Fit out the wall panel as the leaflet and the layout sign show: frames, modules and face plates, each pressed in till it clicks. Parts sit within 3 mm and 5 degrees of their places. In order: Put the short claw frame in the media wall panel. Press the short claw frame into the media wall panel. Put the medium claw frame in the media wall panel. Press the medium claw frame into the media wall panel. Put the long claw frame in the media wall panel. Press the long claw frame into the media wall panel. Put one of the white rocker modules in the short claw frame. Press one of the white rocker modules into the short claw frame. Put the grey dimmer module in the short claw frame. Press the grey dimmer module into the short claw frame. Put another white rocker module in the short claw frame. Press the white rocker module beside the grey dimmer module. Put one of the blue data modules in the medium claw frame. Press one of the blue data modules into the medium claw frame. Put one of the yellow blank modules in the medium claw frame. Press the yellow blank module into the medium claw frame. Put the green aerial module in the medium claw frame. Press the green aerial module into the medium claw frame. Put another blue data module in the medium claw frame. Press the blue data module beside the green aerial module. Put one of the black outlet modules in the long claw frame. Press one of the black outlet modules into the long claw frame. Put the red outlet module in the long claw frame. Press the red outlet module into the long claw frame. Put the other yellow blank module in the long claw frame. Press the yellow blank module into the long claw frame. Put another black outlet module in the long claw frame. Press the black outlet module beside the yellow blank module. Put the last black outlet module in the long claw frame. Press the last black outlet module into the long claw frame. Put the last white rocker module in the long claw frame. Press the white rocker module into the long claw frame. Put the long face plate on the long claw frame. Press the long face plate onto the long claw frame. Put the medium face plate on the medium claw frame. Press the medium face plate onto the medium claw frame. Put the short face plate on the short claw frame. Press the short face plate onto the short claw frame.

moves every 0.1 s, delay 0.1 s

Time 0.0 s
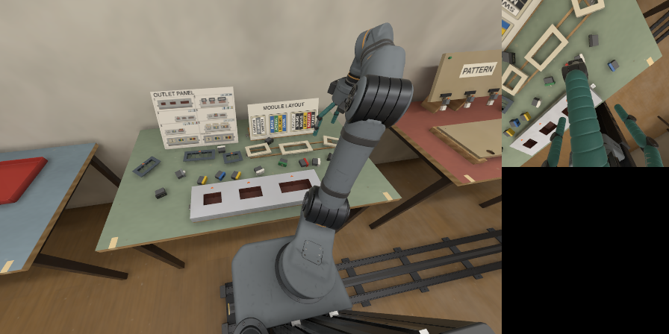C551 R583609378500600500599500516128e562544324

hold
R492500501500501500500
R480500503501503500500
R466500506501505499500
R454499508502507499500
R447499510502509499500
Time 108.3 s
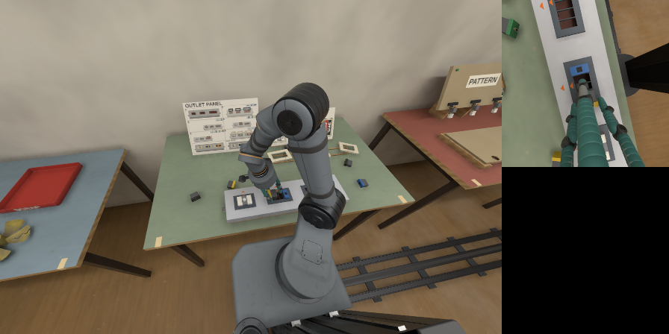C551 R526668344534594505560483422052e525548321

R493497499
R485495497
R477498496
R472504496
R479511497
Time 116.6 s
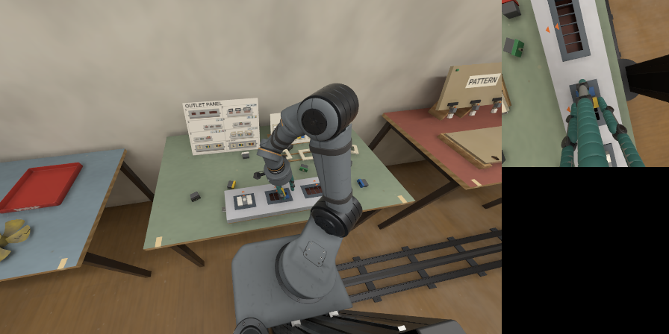C551 R540668347532595504560483421052e538548320

R500505500500500499500
R500505500
R500505500
R500503500
R500500500
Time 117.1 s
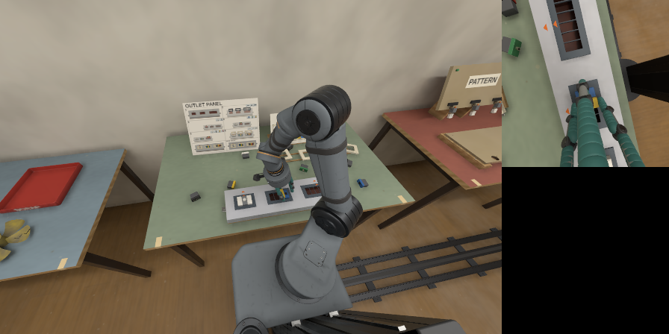C551 R540670347533594505559483421052e536549322

hold
hold
hold
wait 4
R499500500
R499502500
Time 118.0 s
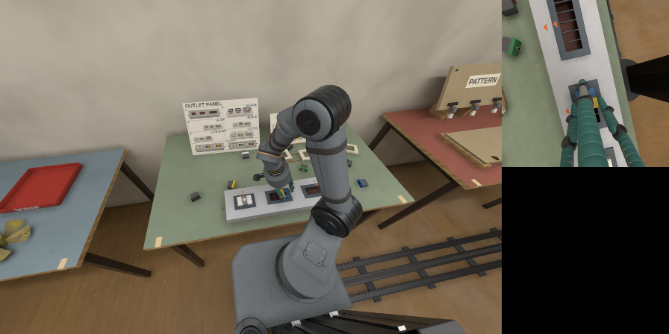C551 R540670346533594504560483421052e536549322

R500503500
hold
hold
R500500500
hold
R500500500500500500510
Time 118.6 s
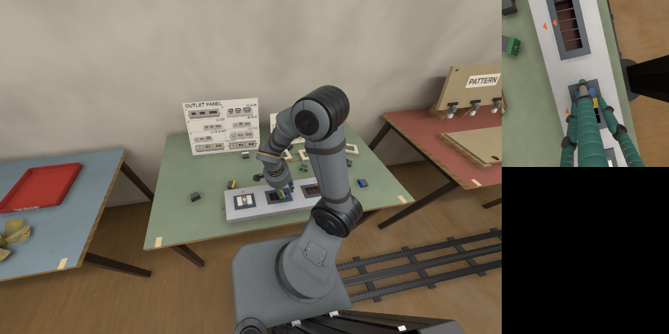C551 R540671346533594504560483421052e535549322

R500500500500500500508
hold
hold
R499497500
R499492500500499499500
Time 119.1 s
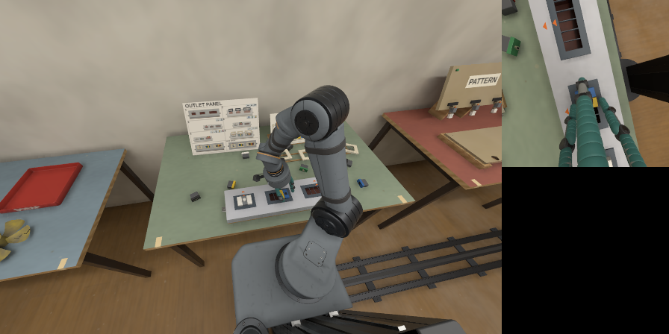C551 R540671346533594504560483421060e535549322

R499491500501499499500
R499495500
hold
hold
R500500500500500500466
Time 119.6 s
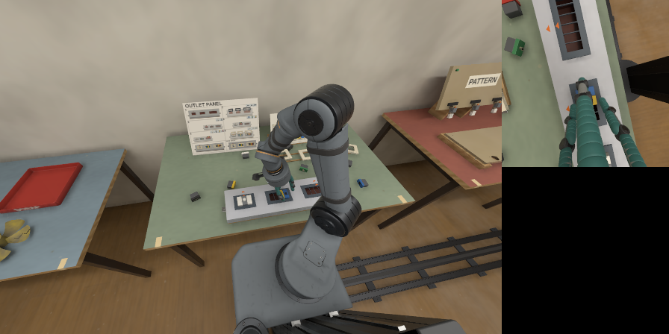C551 R540668346533594506560483422060e536548320

hold
hold
hold
hold
hold
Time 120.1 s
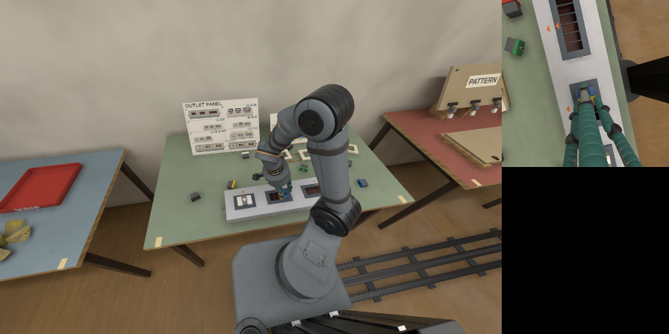C551 R540668346533594506560483422031e536548320

hold
hold
R500502500
R500507501
R501510501
R501511500
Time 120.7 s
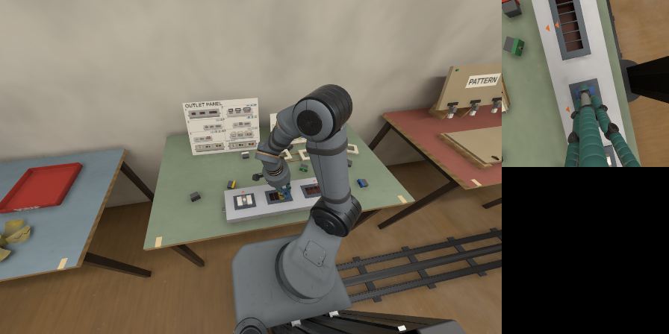C551 R540669347533594506560483422026e535549321

R501512500
hold
hold
R502500501499500499500
R503489503499499499500
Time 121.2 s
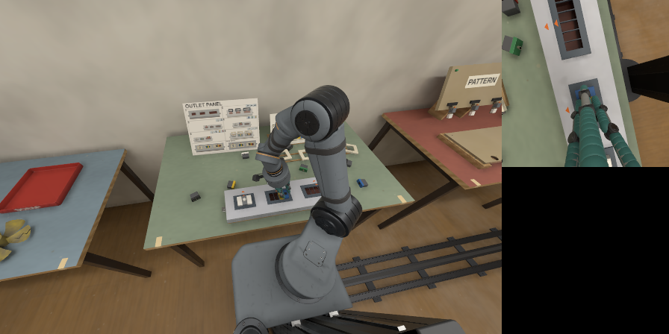C550 R540670347533594506560484422026e535549322

R511481512500494500500
R520480522500487502540
R527489531499482502540
R529497538499479502540
R529500539499477502539
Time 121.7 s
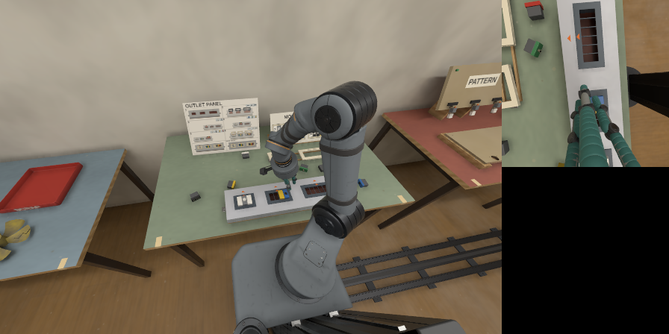C551 R548663356530595510573484434030e545545319

R529500538499475502500
R529500537499474502500
R528500537500475501500
R528501538500475501500
R527502537500476501500
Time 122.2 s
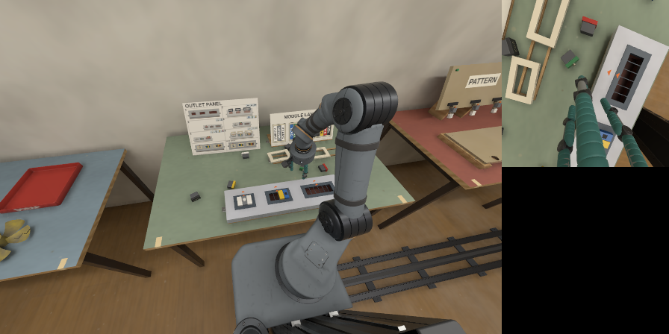C551 R564663376519596519595486474069e558547324

R525508535500479500500
R521516530501482500500
R513520521501487500500
R506518512501493500500
R501511505501497500500
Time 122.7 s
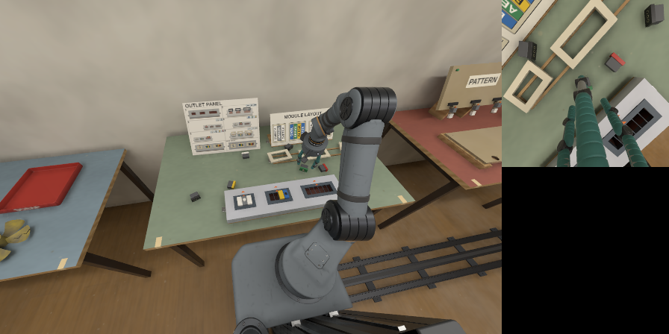C551 R576669392510597523599488509069e567555334

hold
R500500499
hold
R500502500
R500511503
